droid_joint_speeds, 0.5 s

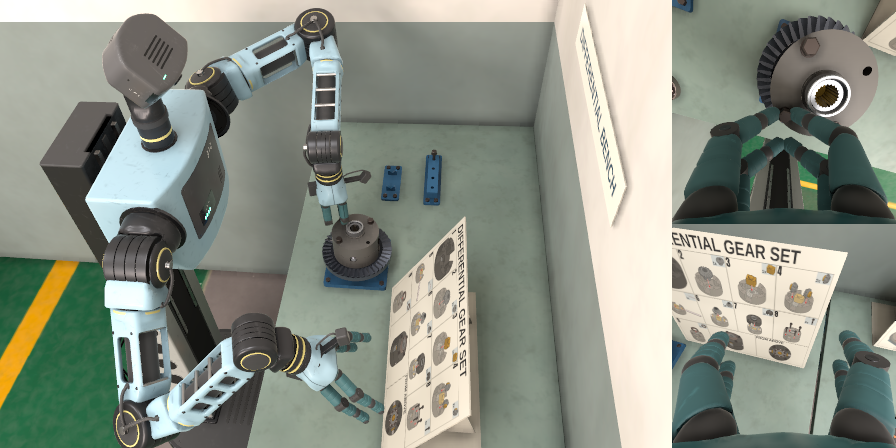R joints 1 44 25 133 -121 90 -86, 469 -340 260, 69 19 -70, 27 -96 0, 112, tips 18 -66 131, 19 65 131, -19 65 132, -19 -66 131. L joints 103 44 -111 130 -90 75 13, 343 117 137, 1 0 -100, 32 -95 0, 8, tips 19 13 131, 19 -12 131, -19 -6 128, -19 6 128. Torso joints 727. Base. Camera 576 -836 1223, -16 64 -75, 99 14 -8

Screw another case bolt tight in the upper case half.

[0.00, 0.00, 0.00, 0.00, 0.00, 0.00, 0.00, 0.00, 0.000, 0.000, 0.000, 0.000, 0.000, 0.000, 0.000, 0.000, 0.000, 0.000, 0.000, 0.000, 0.00, 0.11, -0.01, -0.03, 0.01, 0.04, -2.28, 1.00, 0.000, 0.000, 0.000, 0.000, 0.000, 0.000, 0.000, 0.003, -0.001, 0.000, 0.000, 0.000, -0.002, 0.000, 0.000, 0.000]
